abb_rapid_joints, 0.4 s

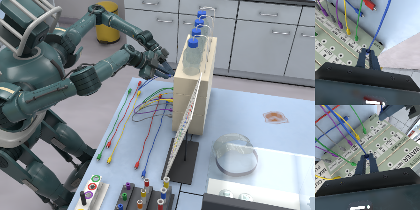R joints 114 -12 -105 79 -116 56 -60, 520 219 183, 71 36 -61, 0 87 50, 12. L joints 121 85 -128 111 -90 30 -142, 521 359 100, 71 -34 -62, -1 87 -49, 12. Torso joints 281. Base. Camera 770 -1015 1048, -17 75 -64, 97 23 0
T_ROB_R: MoveAbsJ [113.8,-11.9,-105.0,78.8,-115.9,56.2,-60.2], vmax, fine, tool0;
T_ROB_R: g_MoveTo 11.9;
T_ROB_L: MoveAbsJ [120.8,84.6,-127.9,110.6,-89.7,30.3,-142.2], vmax, fine, tool0;
T_ROB_L: g_MoveTo 12.1;
Set_torso [280.8];
Set_base [0.0,0.0,0.0];

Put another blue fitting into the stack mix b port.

T_ROB_R: MoveAbsJ [113.4,-12.1,-105.1,77.8,-115.9,55.7,-60.7], vmax, fine, tool0;
T_ROB_R: g_MoveTo 0.0;
T_ROB_L: MoveAbsJ [119.9,83.5,-128.0,109.5,-88.0,29.2,-143.9], vmax, fine, tool0;
T_ROB_L: g_MoveTo 0.1;
Set_base [0.2,0.0,0.0];
